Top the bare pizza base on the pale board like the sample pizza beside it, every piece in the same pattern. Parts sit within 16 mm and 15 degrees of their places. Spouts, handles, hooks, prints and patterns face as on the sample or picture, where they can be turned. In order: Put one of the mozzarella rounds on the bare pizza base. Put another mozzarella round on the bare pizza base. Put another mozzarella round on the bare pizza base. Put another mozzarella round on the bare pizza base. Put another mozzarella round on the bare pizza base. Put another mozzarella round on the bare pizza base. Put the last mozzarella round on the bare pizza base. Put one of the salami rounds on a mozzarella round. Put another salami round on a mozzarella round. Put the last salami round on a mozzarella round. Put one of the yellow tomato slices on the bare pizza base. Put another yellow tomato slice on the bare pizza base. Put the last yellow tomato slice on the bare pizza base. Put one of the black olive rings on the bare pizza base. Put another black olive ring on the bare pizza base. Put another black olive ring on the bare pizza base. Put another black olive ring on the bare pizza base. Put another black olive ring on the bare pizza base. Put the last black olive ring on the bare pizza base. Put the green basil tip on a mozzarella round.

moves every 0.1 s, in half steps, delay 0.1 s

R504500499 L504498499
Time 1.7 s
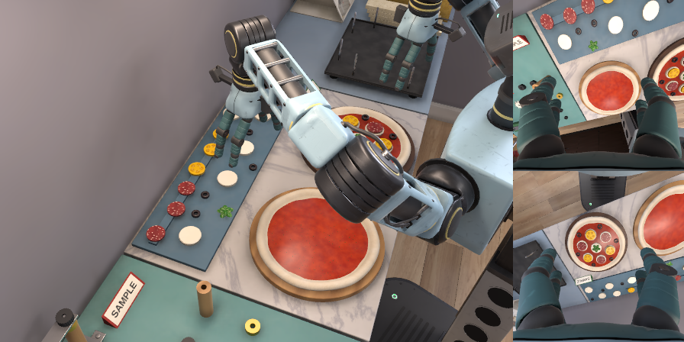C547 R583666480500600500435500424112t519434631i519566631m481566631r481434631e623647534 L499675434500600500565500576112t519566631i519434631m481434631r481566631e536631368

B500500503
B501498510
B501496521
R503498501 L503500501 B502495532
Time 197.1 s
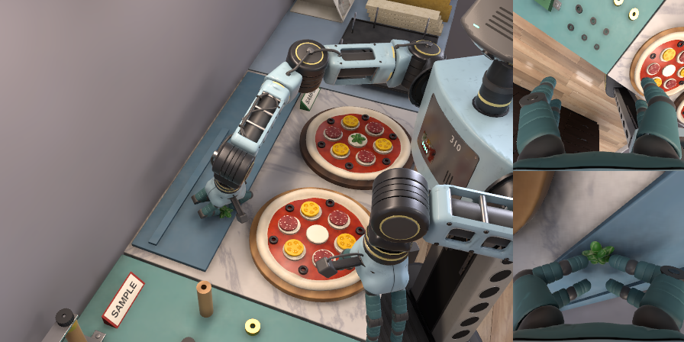C547 R482738444484594530412500453022t519481610i519520610m481516609r481483609e531675492 L543675348500600500479500598112t519566631i519434631m481434631r481566631e619631338

R501484504t500503498i500495497m500498498r500501498
R503472501t500504498i500494497r500502498
R503464501
R503470501r500501500
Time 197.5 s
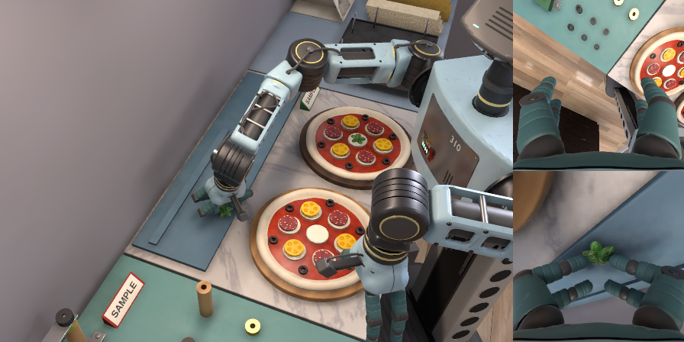C547 R482737444484594530412500453022t519481609i519520610m481515608r481485607e531674492 L543675348500600500479500598112t519566631i519434631m481434631r481566631e619631338

hold
hold
hold
hold
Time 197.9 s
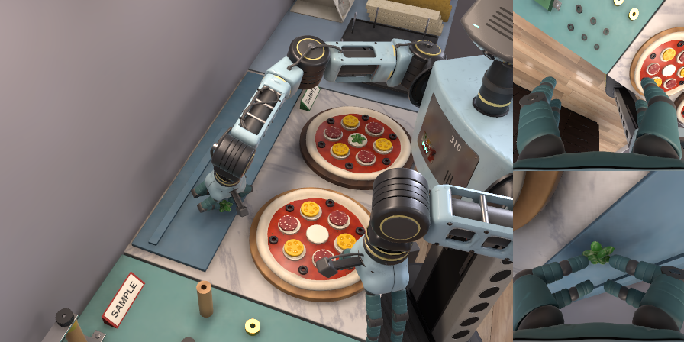C547 R482733444484594530412500453022t519481609i519520610m481514608r481486607e531672493 L543675348500600500479500598112t519566631i519434631m481434631r481566631e619631338

R514488498500492500500
R529476491500482500500
R553470481500472500500e501474516
R571472473500464500500e503468516
R591480464500462500500
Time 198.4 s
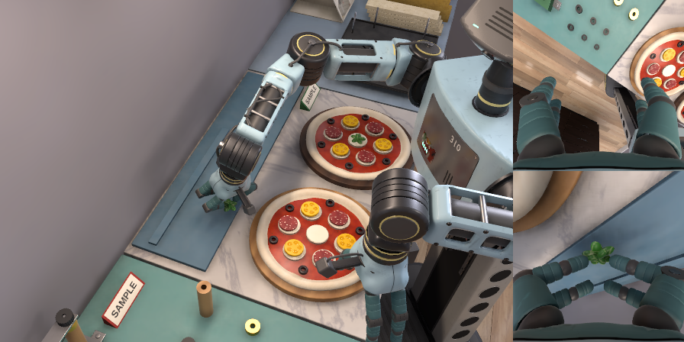C547 R486730442481594529416500446022t519481609i519520610m481514608r481486607e531670494 L543675348500600500479500598112t519566631i519434631m481434631r481566631e619631338

R604486458500460500500
R612492456500460500500
R616496454499460498500
R616498454499460498500
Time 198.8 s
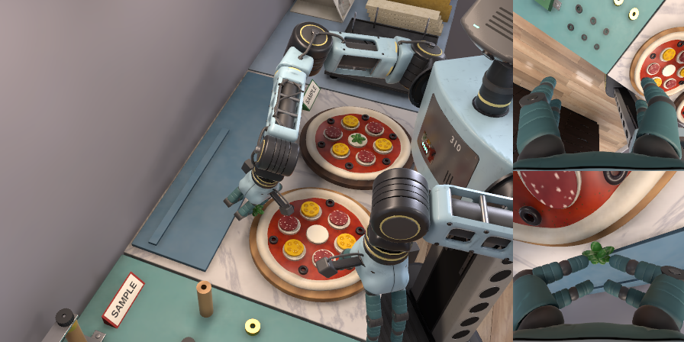C547 R501727435475594524430499429022t519481609i519520610m481514608r481486607e532666496 L543675348500600500479500598112t519566631i519434631m481434631r481566631e618631338

R616498454499460498500
R608500457499460498500e505490471
R598500460499460498500
R579504466499464498500
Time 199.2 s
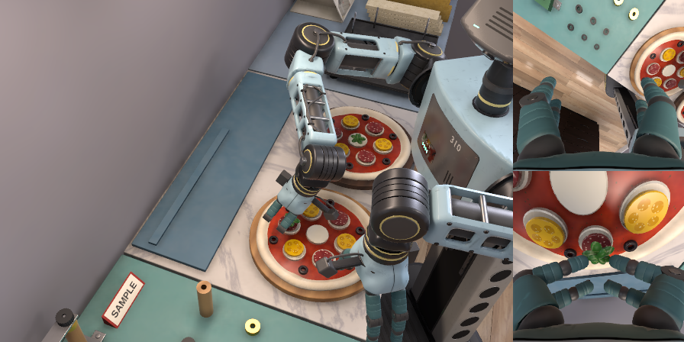C547 R519727427470594518448499415022t519481609i519520610m481514608r481486607e532665493 L543675348500600500479500598112t519566631i519434631m481434631r481566631e618631338

R560508477500468500500
R539518485500478500500
R523526493
R512528498
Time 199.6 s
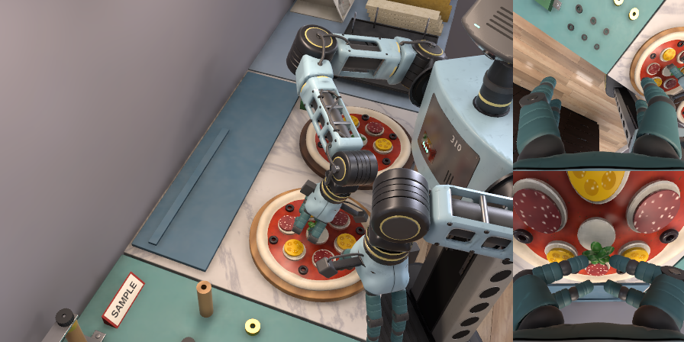C547 R530728422467594512465499406022t519481609i519520610m481514608r481486607e533664490 L543675347500600500479500598112t519566631i519434631m481434631r481566631e618631338

R504524501
R503514501
hold
hold
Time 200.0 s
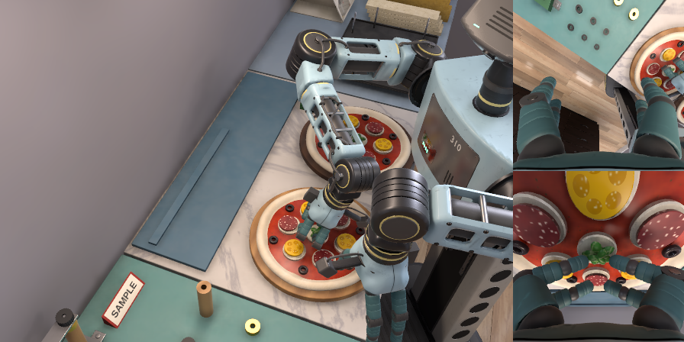C547 R531733421467594511466500406022t519481609i519520610m481514608r481486607e533666488 L543675347500600500479500598112t519566631i519434631m481434631r481566631e618631338

hold
R501492502t500502499i500495498
R501486502t500501500i500498499
R501476504t500499500i500501500m500501500r500499500
R500468506t500497500i500504500m500504500r500497500
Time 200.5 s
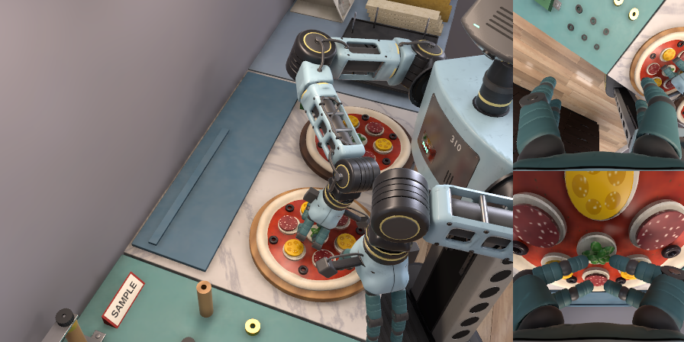C547 R531732421467594511466499406022t519481609i519520610m481514608r481486607e533666489 L543675347500600500479500598112t519566631i519434631m481434631r481566631e618631338

R493456517t500494500i500506500m500506500r500494500
R481448533t500488506i500513507m500515507r500485507
R465442555500502500500t500490505i500509505
R453442576t500494504i500505504r500489506e501472582
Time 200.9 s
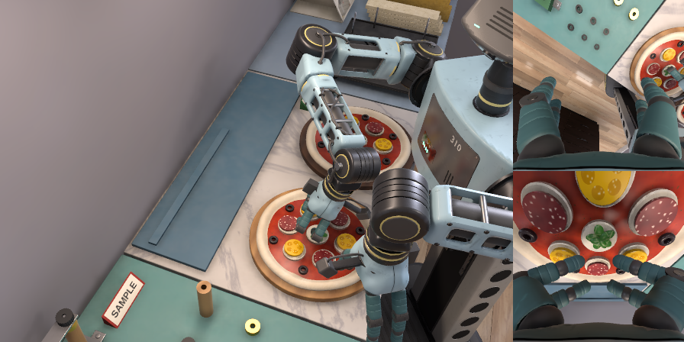C547 R530726423467594511466499406034t519475611i519526611m481520609r481480609e533663491 L543675347500600500479500598112t519566631i519434631m481434631r481566631e618631338

R443442592
R438446600m500502501
R435462605502502499500
R432478608
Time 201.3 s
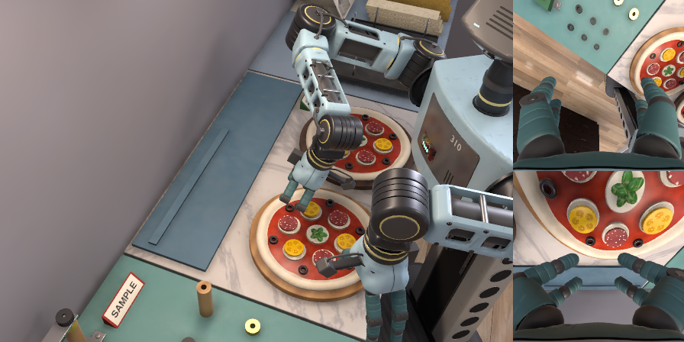C547 R522717436468594511466499406046t519469615i519531615m481530614r481470615e533659507 L543675348500600500479500598112t519566631i519434631m481434631r481566631e618631338

R430492609502504499500m500501500
R430498609e526512593
R432500608
R432500608501502502500
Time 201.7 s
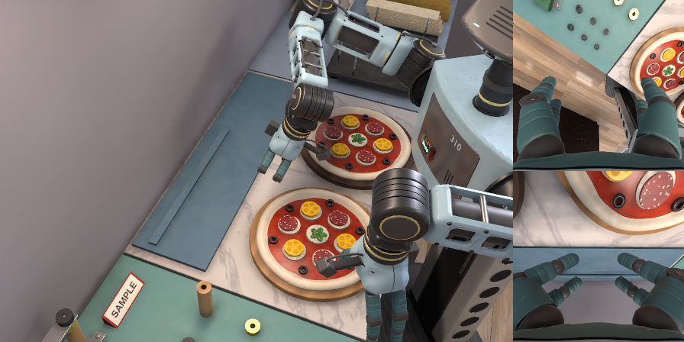C547 R510714454469594512465500406046t519469615i519531615m481531615r481469615e536661523 L543675348500600500479500598112t519566631i519434631m481434631r481566631e619631338

R432500608
R433500606
R440500595
R449500582503502501500
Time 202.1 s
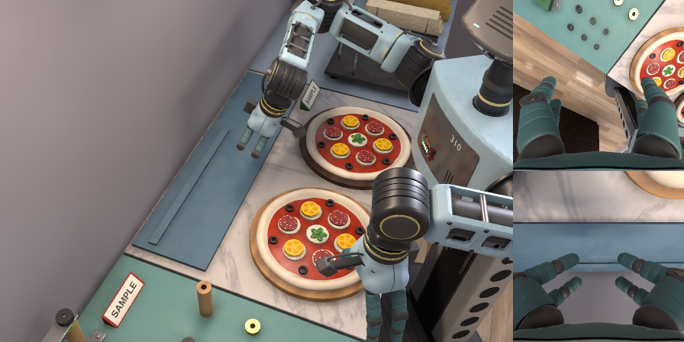C547 R499714471468594511464499407046t519469615i519531615m481531615r481469615e542664537 L543675348500600500479500598112t519566631i519434631m481434631r481566631e618631338

R463498562
R474498544
R486498523500502500500
hold
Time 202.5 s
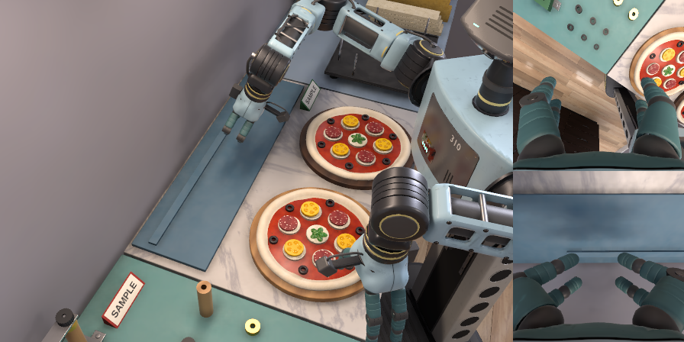C547 R492714483468594512463500407046t519469615i519531615m481531615r481469615e546667543 L543675348500600500479500598112t519566631i519434631m481434631r481566631e618631338

hold
R503500501
hold
hold
R511502488500504500500t500501499i500498499m500498499r500502499e495490491
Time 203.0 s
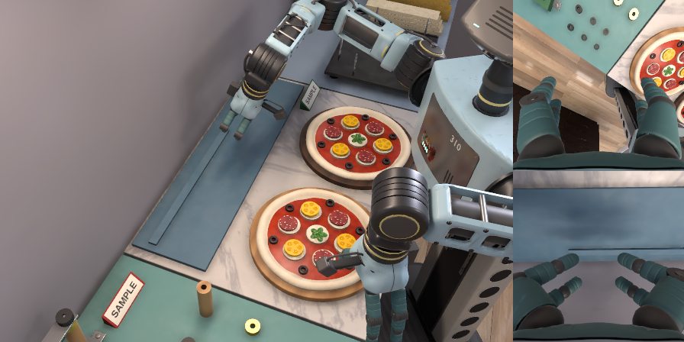C547 R491714484468594512463500407046t519469615i519531615m481531615r481469615e546667544 L543675348500600500479500598112t519566631i519434631m481434631r481566631e618631338

R521506474500508500500t500503499i500496499m500495499r500505499
R539510450500514500500t500501500i500499500m500498500r500502500
R551516431500518500500t500503499i500496498m500496498r500504498
R566520410500518500500t500500499i500500499m500500499r500500499
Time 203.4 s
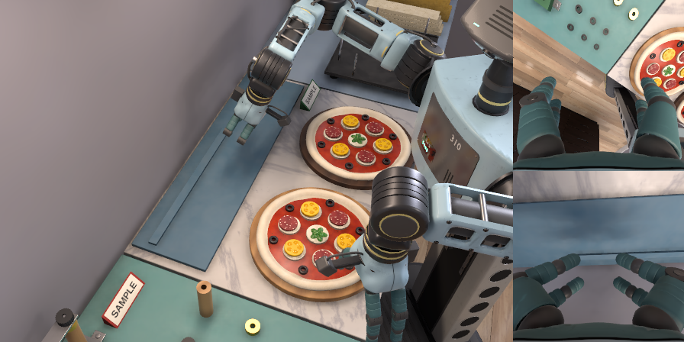C547 R494715479469594514458500409042t519471614i519529615m481528614r481472614e545665541 L543675348500600500479500598112t519566631i519434631m481434631r481566631e618631338

R574524398500518500500t500502499i500497499m500497499r500503499
R578526391500520500500t500502499i500498499m500498499r500502499e458490408
R582528388500520500500t500500499i500500499m500500499r500500499e461488397
R582528388498520501500t500502499i500498498m500498498r500502498
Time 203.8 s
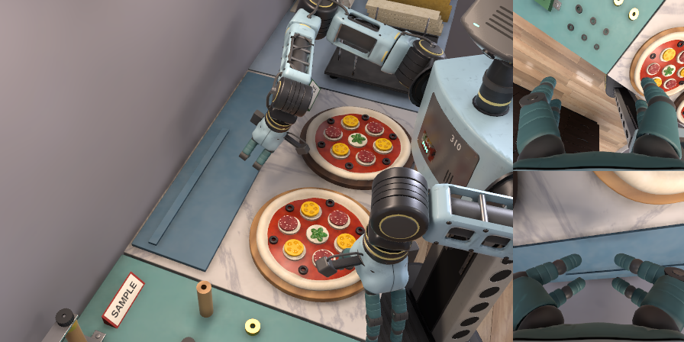C547 R505720463471594518448500414037t519473613i519526613m481526613r481474613e538664530 L543675348500600500479500598112t519566631i519434631m481434631r481566631e618631338

R582526390498518501500t500499500i500502500m500502500r500498500
R582526390497520499500t500501499i500498499m500499499r500501499
R582526390497520499500t500499499i500502499m500502500r500498500
R578524395497520499500
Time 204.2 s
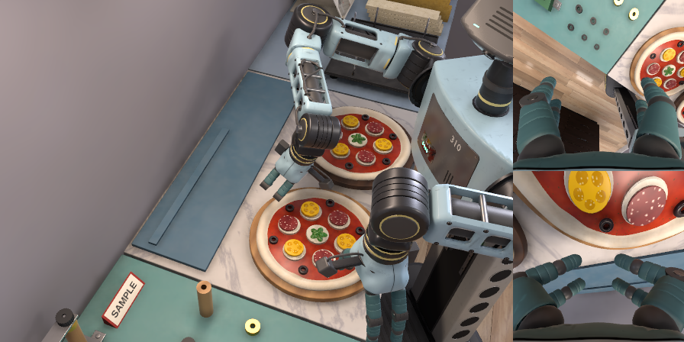C547 R518724444473594521439500421037t519473612i519526612m481526612r481474612e533664511 L543675348500600500479500598112t519566631i519434631m481434631r481566631e618631338

R572520403498518501500t500499500e503508386
R560514420498518501500
R549508438498518501500
R535508457
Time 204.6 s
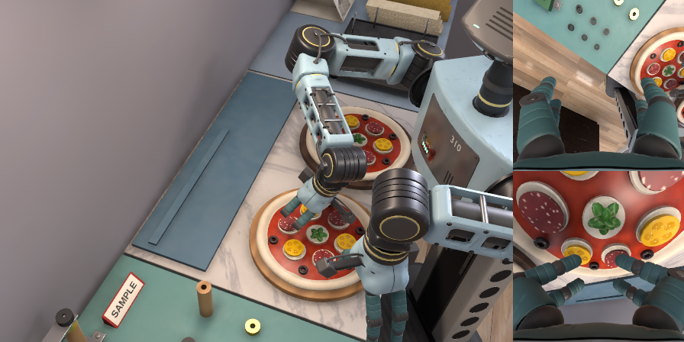C547 R529727429475594524431500428038t519473612i519527611m481527612r481473612e532665492 L543675347500600500479500598112t519566631i519434631m481434631r481566631e618631338

R523512474497508499500
hold
hold
R503502501
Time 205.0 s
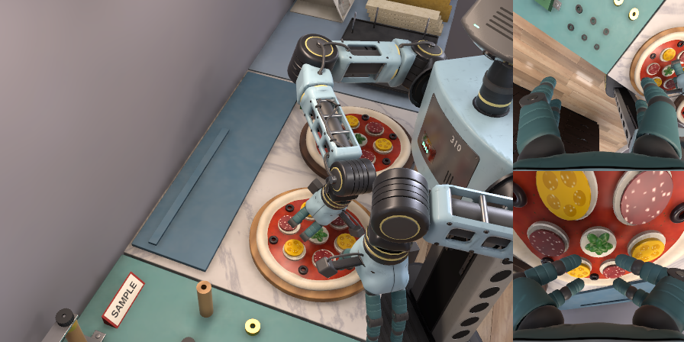C547 R533729424477594525427500431038t519473612i519527611m481527612r481473612e533666485 L543675348500600500479500598112t519566631i519434631m481434631r481566631e618631338

R503500501500500500500
hold
hold
R501502502
R501506502
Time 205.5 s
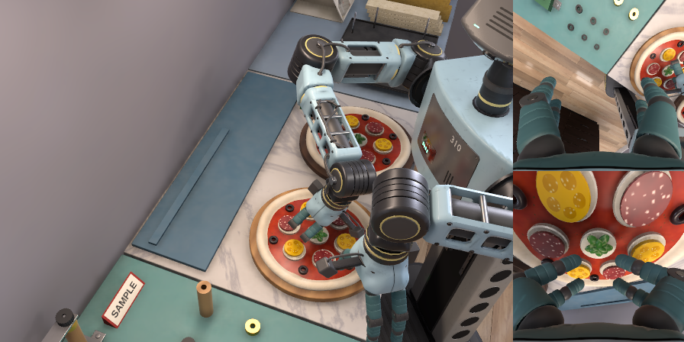C547 R533729424477594525427500431038t519473612i519527611m481527612r481473612e533667485 L543675347500600500479500598112t519566631i519434631m481434631r481566631e618631338

R501510502
R501512502
R499514503
R499514504
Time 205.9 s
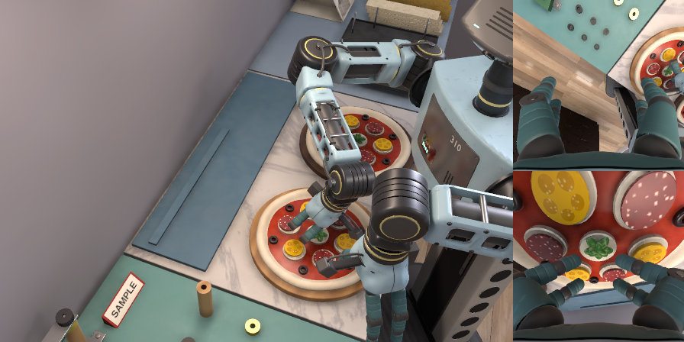C547 R533731424477594525427500431038t519473612i519527611m481527612r481473612e533667485 L543675348500600500479500598112t519566631i519434631m481434631r481566631e618631338

hold
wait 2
R503500501
hold
Rt500501499i500499499m500500499r500500499
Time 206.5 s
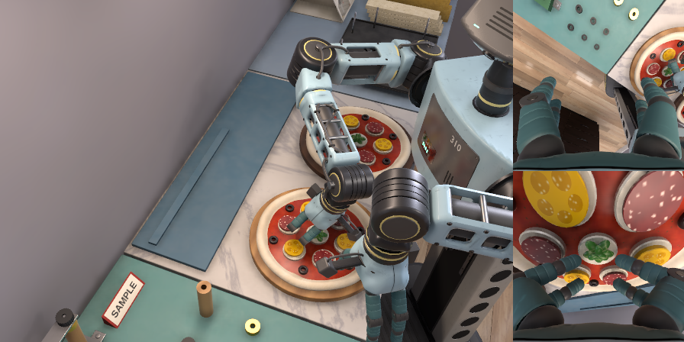C547 R533733424477594525427500431038t519473612i519527611m481527612r481473612e533668485 L543675348500600500479500598112t519566631i519434631m481434631r481566631e618631338

Rt500510497i500490497m500491497r500509497
R501502502i500490498
R501504502t500509498i500491498m500491498r500509498
Rt500505499i500494499m500494499r500506499
Rt500501500i500499500m500495500r500505500
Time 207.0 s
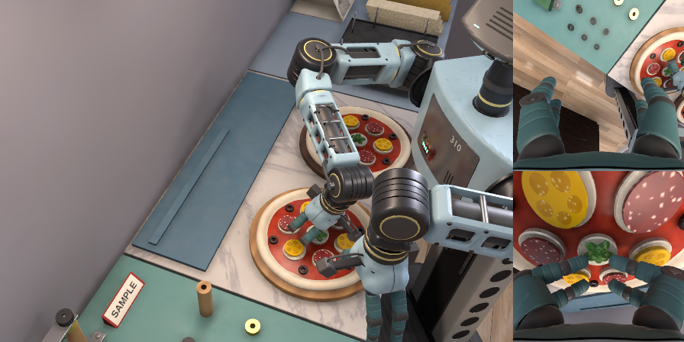C547 R533733424477594525427500431021t519482609i519519609m481519609r481481609e533669485 L543675348500600500479500598112t519566631i519434631m481434631r481566631e618631338

Rt500501499i500498498m500499499r500501499
Rt500501499i500497498m500499498r500501498
hold
R501496504t500503500i500496499m500498499r500502499
